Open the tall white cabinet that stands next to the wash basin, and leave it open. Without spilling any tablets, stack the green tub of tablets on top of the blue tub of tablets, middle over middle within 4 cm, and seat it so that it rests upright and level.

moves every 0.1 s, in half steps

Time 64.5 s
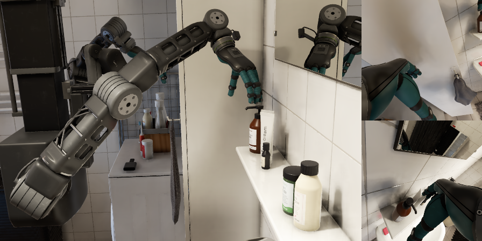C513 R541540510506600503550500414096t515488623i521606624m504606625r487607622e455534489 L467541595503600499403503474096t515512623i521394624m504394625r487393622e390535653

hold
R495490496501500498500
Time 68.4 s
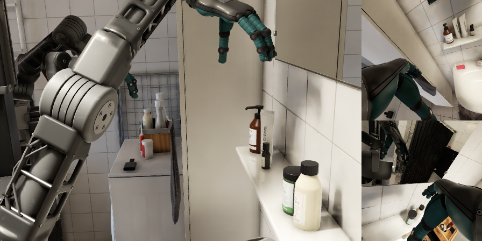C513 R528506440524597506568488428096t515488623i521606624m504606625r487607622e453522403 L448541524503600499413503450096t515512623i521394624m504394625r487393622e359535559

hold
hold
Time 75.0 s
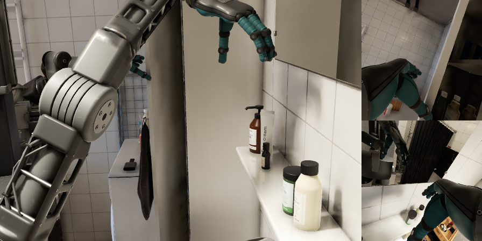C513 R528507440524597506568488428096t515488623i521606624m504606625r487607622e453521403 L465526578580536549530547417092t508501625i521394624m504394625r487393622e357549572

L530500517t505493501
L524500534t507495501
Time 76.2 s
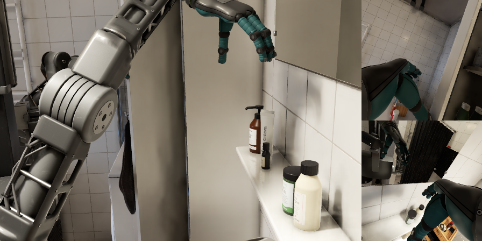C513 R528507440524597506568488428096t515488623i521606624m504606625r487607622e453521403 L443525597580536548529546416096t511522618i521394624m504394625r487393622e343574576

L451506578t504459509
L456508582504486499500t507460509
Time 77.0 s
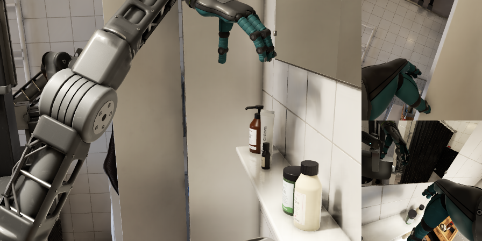C513 R528507440524597506568488428096t515488623i521606624m504606625r487607622e453522403 L425526623577537552533547418082t510491627i521394624m504394625r487393622e328579565

L484500556t504517498e504504506
L481500548t497524496e504506506
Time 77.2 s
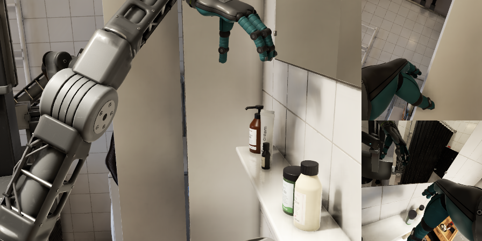C513 R528507440524597506568488427096t515488623i521606624m504606625r487607622e453521403 L424526632576536555536547420082t521491627i521394624m504394625r487393622e328579566

L488498540501496498500t495520496e504504506
L492500535t496511497
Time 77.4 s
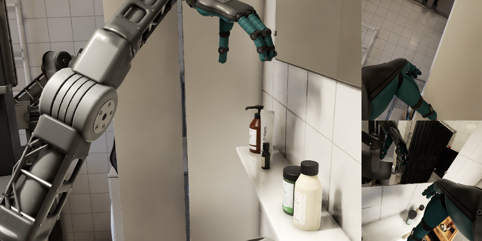C513 R528506440524597506568488428096t515488623i521606624m504606625r487607622e453521403 L422526636575535555537547420096t517508625i521394624m504394625r487393622e329580566

L492500529
L494500523
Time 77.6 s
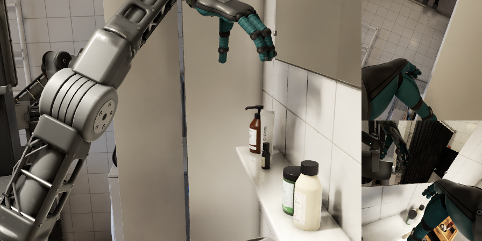C513 R528506440524597506568488428096t515488623i521606624m504606625r487607622e453521403 L422526639575535556537547420096t515512623i521394624m504394625r487393622e329580567

L497500514
L497500503
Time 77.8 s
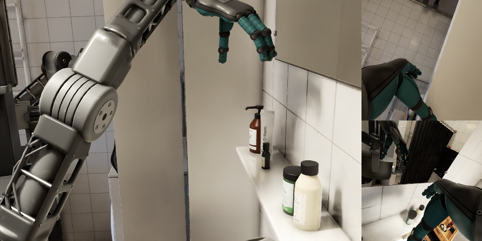C513 R528506440524597506568488428096t515488623i521606624m504606625r487607622e453521403 L421526641575535556537547420096t515512623i521394624m504394625r487393622e330580567

L478500496
L455500490
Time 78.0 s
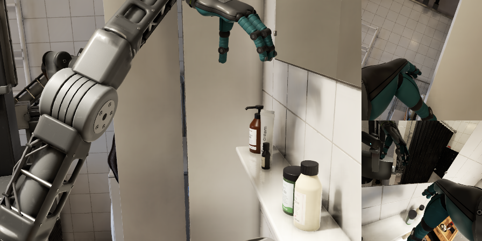C513 R528506440524597506568488428096t515488623i521606624m504606625r487607622e453521403 L420526641575535556537547420096t515512623i521394624m504394625r487393622e328580566

L439500481e470526472
L436498471e471532473
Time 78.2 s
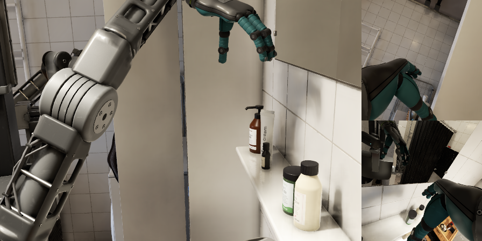C513 R528506440524597506568488428096t515488623i521606624m504606625r487607622e453521403 L413526639575535556538547420096t515512623i521394624m504394625r487393622e325582562

L453498458
L477500445
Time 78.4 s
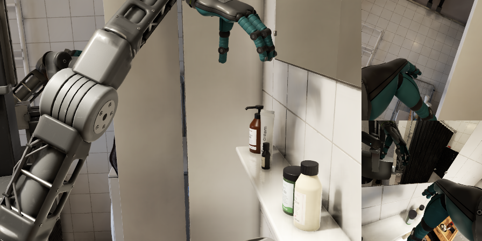C513 R528506440524597506568488428096t515488623i521606624m504606625r487607622e453521403 L408526636575535556538547420096t515512623i521394624m504394625r487393622e322585559

L493500449
L497498461
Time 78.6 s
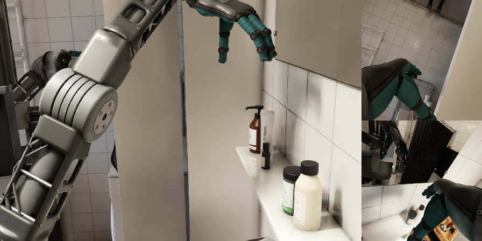C513 R528506440524597506568488428096t515488623i521606624m504606625r487607622e453521403 L407526629575535556538547420096t515512623i521394624m504394625r487393622e320586557

L499500478
L499500491500500500500
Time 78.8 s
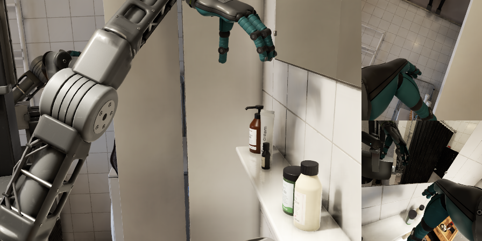C513 R528506440524597506568488428096t515488623i521606624m504606625r487607622e453521403 L406526627575535556538547420096t515512623i521394624m504394625r487393622e319586556

hold
hold
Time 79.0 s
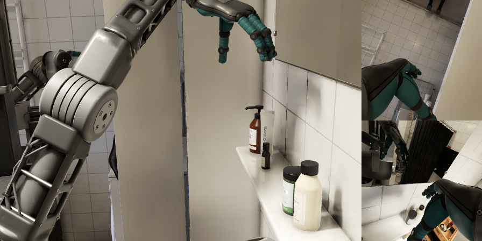C513 R528506440524597506568488428096t515488623i521606624m504606625r487607622e453521403 L406526626575535556538547420096t515512623i521394624m504394625r487393622e319586556

hold
hold
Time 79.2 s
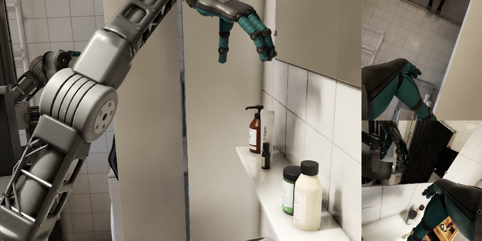C513 R528506440524597506568488428096t515488623i521606624m504606625r487607622e453521403 L406526626575535556538547420096t515512623i521394624m504394625r487393622e319586556

hold
hold
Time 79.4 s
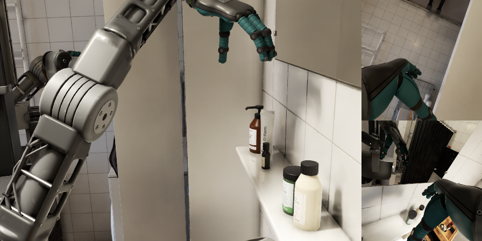C513 R528506440524597506568488428096t515488623i521606624m504606625r487607622e453521403 L406526626575535556538547420096t515512623i521394624m504394625r487393622e319586556

hold
hold
